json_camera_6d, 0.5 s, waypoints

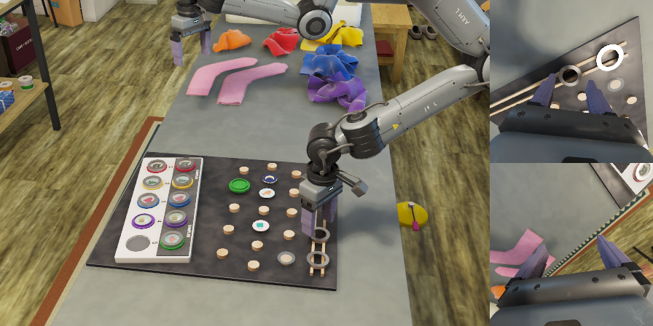R -151 -308 1580, 1 83 56, -69 41 -60, 94. L 164 134 1238, 1 83 56, -71 39 -58, 58. Base. Camera 859, -1 -83 -56
{"right": {"position": [-0.151, -0.308, 1.580], "rotation": [0.727, 0.376, -0.575, -0.687, 0.410, -0.600], "gripper": 0.094}, "left": {"position": [0.164, 0.134, 1.238], "rotation": [0.702, 0.394, -0.593, -0.712, 0.394, -0.581], "gripper": 0.058}, "base": [0.000, 0.000, 0.000]}

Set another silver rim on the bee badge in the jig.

{"right": {"position": [-0.151, -0.308, 1.580], "rotation": [0.727, 0.377, -0.574, -0.687, 0.410, -0.600], "gripper": 0.094}, "left": {"position": [0.169, 0.142, 1.243], "rotation": [0.703, 0.393, -0.593, -0.711, 0.396, -0.581], "gripper": 0.058}, "base": [0.000, 0.000, 0.000]}
